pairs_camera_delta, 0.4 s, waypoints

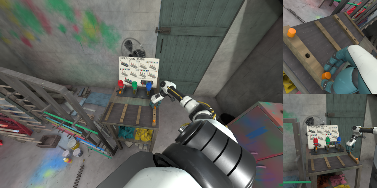R 119 112 844, 0 70 71, -97 16 -15, 18, tips 15 30 124, 24 64 125, 6 63 125, -10 40 66, -21 39 59. Base. Head -40 45. Camera 1538, 0 -70 -71

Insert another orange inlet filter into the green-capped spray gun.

position x=+0 y=+2 z=+2 rotation rx=+0.1 ry=+0.0 rz=+0.0 grip=-7 thumb thumb_x=+0 thumb_y=+5 thumb_z=+0 index index_x=+0 index_y=-5 index_z=+0 middle middle_x=+0 middle_y=-5 middle_z=+0 ring ring_x=+0 ring_y=+0 ring_z=+0 little little_x=+0 little_y=+0 little_z=+0 | base forward=+0 left=+0 turn_left=+0.0
